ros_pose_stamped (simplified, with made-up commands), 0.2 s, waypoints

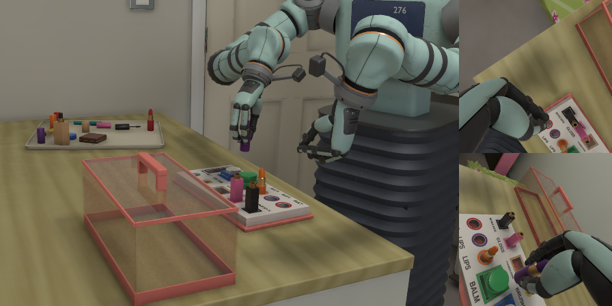R 525 -68 926, 0 -1 -100, 99 17 0, 14, tips 13 26 104, 20 52 105, 5 53 105. L 633 146 965, -9 -87 -48, -4 -48 88, 0, tips 10 -34 103, 18 -39 104, 3 -42 105. Base. Camera 1363 624 1195, -72 -64 -27, -67 74 4
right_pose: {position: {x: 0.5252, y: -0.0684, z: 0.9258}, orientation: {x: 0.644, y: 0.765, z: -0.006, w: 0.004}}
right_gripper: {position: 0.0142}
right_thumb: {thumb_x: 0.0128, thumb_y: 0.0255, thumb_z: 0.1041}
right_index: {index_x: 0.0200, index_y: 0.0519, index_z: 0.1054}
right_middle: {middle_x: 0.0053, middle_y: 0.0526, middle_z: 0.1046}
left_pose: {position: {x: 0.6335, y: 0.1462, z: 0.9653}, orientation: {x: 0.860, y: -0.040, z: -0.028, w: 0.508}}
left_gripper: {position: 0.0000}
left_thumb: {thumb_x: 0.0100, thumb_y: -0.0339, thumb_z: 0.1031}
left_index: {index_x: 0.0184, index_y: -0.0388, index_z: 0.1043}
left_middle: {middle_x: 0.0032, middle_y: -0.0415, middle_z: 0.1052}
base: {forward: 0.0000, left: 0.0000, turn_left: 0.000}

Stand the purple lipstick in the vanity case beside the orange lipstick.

right_pose: {position: {x: 0.5402, y: -0.0190, z: 0.9251}, orientation: {x: 0.600, y: 0.800, z: -0.001, w: 0.002}}
right_gripper: {position: 0.0003}
right_thumb: {thumb_x: 0.0136, thumb_y: 0.0315, thumb_z: 0.1027}
right_index: {index_x: 0.0193, index_y: 0.0484, index_z: 0.1045}
right_middle: {middle_x: 0.0052, middle_y: 0.0501, middle_z: 0.1037}
left_pose: {position: {x: 0.6335, y: 0.1463, z: 0.9653}, orientation: {x: 0.860, y: -0.040, z: -0.028, w: 0.508}}
left_thumb: {thumb_x: 0.0112, thumb_y: -0.0369, thumb_z: 0.1028}
left_index: {index_x: 0.0187, index_y: -0.0404, index_z: 0.1041}
left_middle: {middle_x: 0.0034, middle_y: -0.0408, middle_z: 0.1044}
base: {forward: 0.0000, left: 0.0001, turn_left: 0.001}
